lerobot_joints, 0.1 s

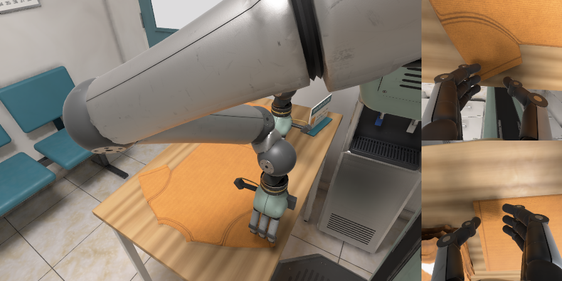R joints 80 28 -126 118 -56 -26 81, 327 -139 68, -1 0 -100, -6 100 0, 40, tips 0 -30 145, 23 28 147, 0 28 147, -23 28 147. L joints 68 24 -126 125 -61 -42 -81, 224 122 47, 0 -1 -100, 6 -100 1, 40, tips 0 30 144, 23 -28 146, 0 -28 146, -23 -28 146. Torso joints 865. Base. Camera 84 481 618, 52 -60 -61, -79 -60 -8
{"right_j1.pos": 80.0, "right_j2.pos": 28.3, "right_j3.pos": -126.4, "right_j4.pos": 118.2, "right_j5.pos": -56.0, "right_j6.pos": -26.1, "right_j7.pos": 81.4, "right_grip.pos": 31, "right_thumb_x.pos": 0.0, "right_thumb_y.pos": -29.6, "right_thumb_z.pos": 145.1, "right_index_x.pos": 23.0, "right_index_y.pos": 27.7, "right_index_z.pos": 146.5, "right_middle_x.pos": 0.0, "right_middle_y.pos": 27.7, "right_middle_z.pos": 146.5, "right_ring_x.pos": -23.0, "right_ring_y.pos": 27.7, "right_ring_z.pos": 146.5, "left_j1.pos": 68.0, "left_j2.pos": 24.3, "left_j3.pos": -126.5, "left_j4.pos": 124.8, "left_j5.pos": -60.8, "left_j6.pos": -41.9, "left_j7.pos": -80.7, "left_grip.pos": 32, "left_thumb_x.pos": 0.0, "left_thumb_y.pos": 29.9, "left_thumb_z.pos": 144.4, "left_index_x.pos": 23.0, "left_index_y.pos": -27.8, "left_index_z.pos": 146.4, "left_middle_x.pos": 0.0, "left_middle_y.pos": -27.8, "left_middle_z.pos": 146.4, "left_ring_x.pos": -23.0, "left_ring_y.pos": -27.8, "left_ring_z.pos": 146.4, "t1.pos": 865.0, "forward.pos": 0.0, "left.pos": 0.0, "turn_left.pos": 0.0}

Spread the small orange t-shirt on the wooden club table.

{"right_j1.pos": 76.1, "right_j2.pos": 30.2, "right_j3.pos": -125.2, "right_j4.pos": 116.9, "right_j5.pos": -55.6, "right_j6.pos": -28.8, "right_j7.pos": 78.1, "right_grip.pos": 32, "right_thumb_x.pos": 0.0, "right_thumb_y.pos": -30.2, "right_thumb_z.pos": 145.0, "right_index_x.pos": 23.0, "right_index_y.pos": 27.3, "right_index_z.pos": 146.5, "right_middle_x.pos": 0.0, "right_middle_y.pos": 27.3, "right_middle_z.pos": 146.5, "right_ring_x.pos": -23.0, "right_ring_y.pos": 27.3, "right_ring_z.pos": 146.5, "left_j1.pos": 67.6, "left_j2.pos": 24.4, "left_j3.pos": -126.7, "left_j4.pos": 124.3, "left_j5.pos": -60.1, "left_j6.pos": -42.1, "left_j7.pos": -81.5, "left_grip.pos": 32, "left_thumb_x.pos": 0.0, "left_thumb_y.pos": 30.5, "left_thumb_z.pos": 144.5, "left_index_x.pos": 23.0, "left_index_y.pos": -27.2, "left_index_z.pos": 146.4, "left_middle_x.pos": 0.0, "left_middle_y.pos": -27.2, "left_middle_z.pos": 146.4, "left_ring_x.pos": -23.0, "left_ring_y.pos": -27.2, "left_ring_z.pos": 146.4, "t1.pos": 864.3, "forward.pos": 0.0, "left.pos": 0.0, "turn_left.pos": 0.0}
